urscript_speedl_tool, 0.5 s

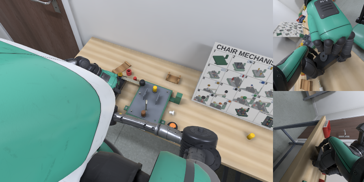R -154 816 456, 25 79 56, -91 0 41, 33, tips 15 14 124, 15 80 125, 6 45 63, -10 43 56, -22 42 51. L -127 810 525, 9 97 22, -91 0 41, 32, tips 15 -17 124, 14 -82 125, 6 -45 63, -10 -43 56, -22 -41 51. Base. Camera 1664, -1 84 54, 100 1 0

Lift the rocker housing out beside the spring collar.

speedl(in_tool([0.001, -0.001, 0.000, 0.00, 0.02, 0.00]), a=5) # right
rq_move(206) # right
set_thumb([0.000, 0.000, 0.000]) # right
set_index([0.000, 0.000, 0.000]) # right
set_middle([0.000, 0.000, 0.000]) # right
set_ring([0.000, 0.000, 0.000]) # right
set_little([0.000, 0.000, 0.000]) # right
speedl(in_tool([-0.001, -0.002, 0.000, 0.00, 0.00, 0.00]), a=5) # left
rq_move(209) # left
set_thumb([0.000, 0.000, 0.000]) # left
set_index([0.000, 0.000, 0.000]) # left
set_middle([0.000, 0.000, 0.000]) # left
set_ring([0.000, 0.000, 0.000]) # left
set_little([0.000, 0.000, 0.000]) # left
set_base([0.000, 0.000, 0.000])
